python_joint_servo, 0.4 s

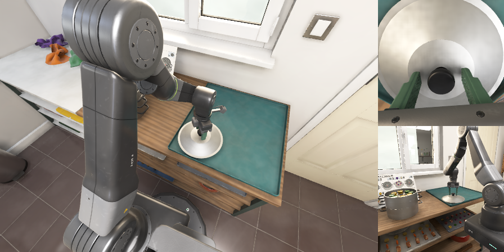R joints 96 42 91 0 47 45, -53 -471 842, 0 0 -100, -63 78 0, 58. Torso joints 414. Base. Camera -145 -71 1446, 21 -55 -81, -93 -36 0
arm.servo_j([1.671, 0.730, 1.591, 0.001, 0.823, 0.787])
arm.gripper.move(0.058)
torso.move(0.414)
base.move(0.000, 0.000, 0.000)

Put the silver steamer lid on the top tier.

arm.servo_j([1.671, 0.728, 1.590, 0.003, 0.827, 0.785])
arm.gripper.move(0.000)
